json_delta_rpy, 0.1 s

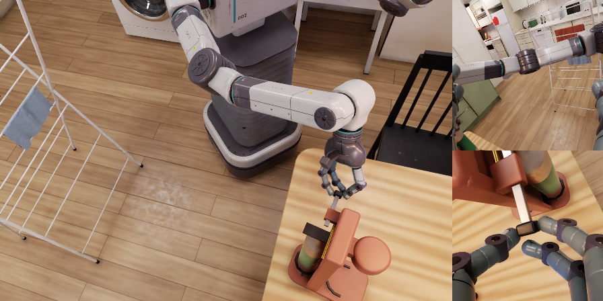R 815 -190 352, 43 -23 -88, -88 -35 -33, 8, tips 0 -16 144, 12 18 147, -12 1 141. L 442 117 597, -19 -98 -7, -90 20 -40, 126, tips 0 75 145, 12 -74 147, -12 -74 147. Camera 1017 -523 1174, -47 16 -87, 47 88 -9

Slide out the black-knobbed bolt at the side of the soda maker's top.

{"right": {"position": {"x": -2.4, "y": -1.3, "z": 8.7}, "rotation": {"roll": 0.8, "pitch": -0.6, "yaw": -1.0}, "grip": 0.08, "thumb": {"thumb_x": 0.0, "thumb_y": -1.7, "thumb_z": 0.2}, "middle": {"middle_x": 0.0, "middle_y": 1.1, "middle_z": 1.0}}, "left": {"position": {"x": 0.0, "y": 0.5, "z": 0.0}}}
